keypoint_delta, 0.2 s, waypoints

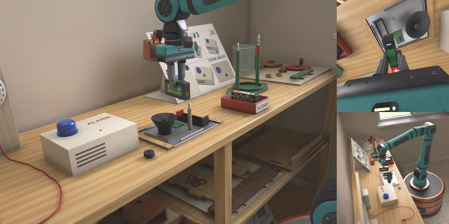R 12 228 921, -1 100 0, -80 -1 -59, 24. Camera 358, -2 33 94, 100 6 0

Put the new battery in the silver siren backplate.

R539525486481500486523500510
